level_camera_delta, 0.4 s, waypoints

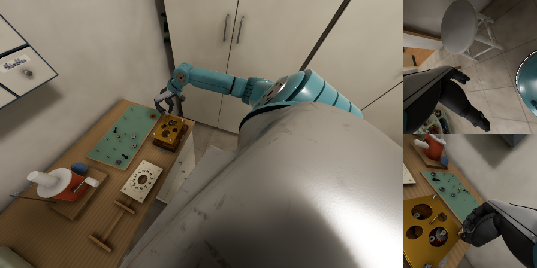R -175 491 467, -2 100 -2, -100 -1 9, 13, tips 14 31 124, 24 60 126, 6 59 125. L -203 752 -303, 58 77 -27, 81 -51 28, 96, tips 15 12 123, 21 -106 124, 4 -106 125. Base. Camera 1363, 0 83 56, 100 0 0

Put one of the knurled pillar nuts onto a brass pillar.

R499503499502500503487t502515495i498490497m500495498 L500500500 B500500500
